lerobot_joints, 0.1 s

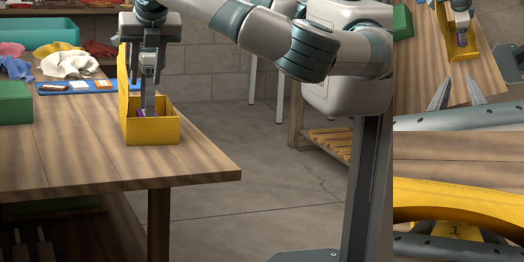R joints 109 16 -108 97 107 -76 76, 587 -19 59, 0 0 -100, -1 -100 0, 85. L joints 101 49 -81 91 118 -87 -43, 626 220 209, 0 -48 -88, -100 0 0, 40. Torso joints 532. Base. Camera 816 1655 549, -20 -93 -30, -98 20 3
{"right_j1.pos": 108.9, "right_j2.pos": 16.4, "right_j3.pos": -108.2, "right_j4.pos": 97.1, "right_j5.pos": 106.6, "right_j6.pos": -75.6, "right_j7.pos": 76.3, "right_grip.pos": 66, "left_j1.pos": 101.4, "left_j2.pos": 48.9, "left_j3.pos": -80.6, "left_j4.pos": 91.4, "left_j5.pos": 117.9, "left_j6.pos": -86.9, "left_j7.pos": -43.2, "left_grip.pos": 31, "t1.pos": 532.4, "forward.pos": 0.0, "left.pos": 0.0, "turn_left.pos": 0.0}

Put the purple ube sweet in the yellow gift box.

{"right_j1.pos": 106.2, "right_j2.pos": 16.2, "right_j3.pos": -109.6, "right_j4.pos": 97.7, "right_j5.pos": 103.5, "right_j6.pos": -73.3, "right_j7.pos": 77.5, "right_grip.pos": 64, "left_j1.pos": 101.4, "left_j2.pos": 48.9, "left_j3.pos": -80.6, "left_j4.pos": 91.4, "left_j5.pos": 117.9, "left_j6.pos": -86.9, "left_j7.pos": -43.2, "left_grip.pos": 31, "t1.pos": 532.5, "forward.pos": 0.0, "left.pos": 0.0, "turn_left.pos": 0.0}
